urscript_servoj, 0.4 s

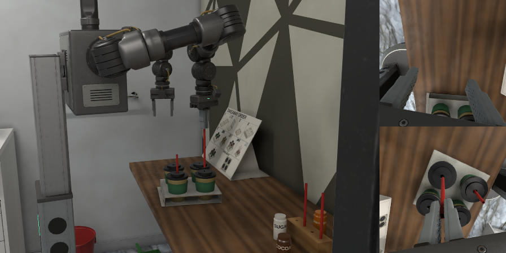R joints 107 10 -111 113 -67 8 77, 449 -80 298, 0 0 -100, -91 -41 0, 6. L joints 108 51 -117 128 -73 1 54, 415 331 284, 0 0 -100, 93 -36 0, 70. Torso joints 885. Base. Camera -184 -1546 614, 36 91 -20, 93 -37 -1
servoj([1.8603, 0.1820, -1.9382, 1.9668, -1.1767, 0.1441, 1.3411]) # right
rq_move(240) # right
servoj([1.8803, 0.8845, -2.0361, 2.2281, -1.2777, 0.0217, 0.9357]) # left
rq_move(93) # left
set_torso([0.885])
set_base([0.000, 0.000, 0.0000])

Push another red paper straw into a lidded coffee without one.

servoj([1.8187, 0.1749, -1.9596, 1.9424, -1.1663, 0.1047, 1.3214]) # right
rq_move(254) # right
servoj([1.8804, 0.8858, -2.0362, 2.2289, -1.2777, 0.0214, 0.9353]) # left
set_base([0.000, 0.000, -0.0003])
